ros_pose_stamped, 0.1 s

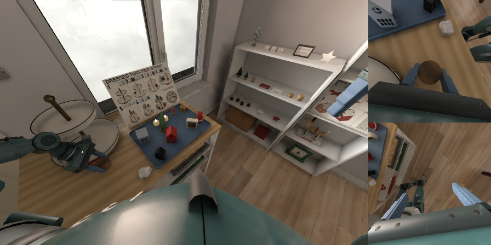R 328 -332 424, 0 0 -100, 0 -100 0, 110. L 315 381 69, 12 -48 -87, -97 -24 -1, 50. Base. Head 6 46. Camera 110 8 580, 69 7 -72, 11 -99 0
right_pose: {position: {x: 0.3281, y: -0.3321, z: 0.4235}, orientation: {x: -1.000, y: 0.000, z: 0.000, w: 0.000}}
right_gripper: {position: 0.1100}
left_pose: {position: {x: 0.3151, y: 0.3805, z: 0.0689}, orientation: {x: 0.760, y: -0.596, z: 0.205, w: 0.157}}
left_gripper: {position: 0.0502}
base: {forward: 0.0000, left: 0.0000, turn_left: 0.000}
head: {pan: 0.105, tilt: 0.800}

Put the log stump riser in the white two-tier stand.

right_pose: {position: {x: 0.3278, y: -0.3321, z: 0.4237}, orientation: {x: -1.000, y: 0.000, z: 0.000, w: 0.000}}
left_pose: {position: {x: 0.3019, y: 0.4261, z: 0.0876}, orientation: {x: 0.830, y: -0.495, z: 0.223, w: 0.130}}
left_gripper: {position: 0.0410}
base: {forward: 0.0000, left: -0.0002, turn_left: 0.000}
head: {pan: 0.105, tilt: 0.797}
